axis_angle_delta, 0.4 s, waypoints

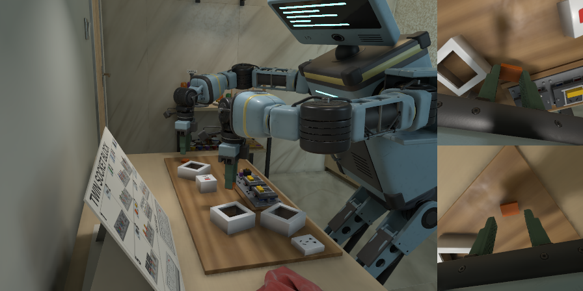R 590 -296 66, 0 0 -100, -39 -92 0, 44. L 490 111 90, 0 0 -100, -46 -89 0, 31. Base. Camera 685 1006 460, -17 -95 -28, -99 16 3

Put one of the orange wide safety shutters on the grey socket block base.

right position: 0.0 0.0 0.0
left position: -8.7 -2.0 0.1; rotation: 0.00 0.00 1.00 25.5; gripper: 2.4
base: 0.0 0.0 0.0
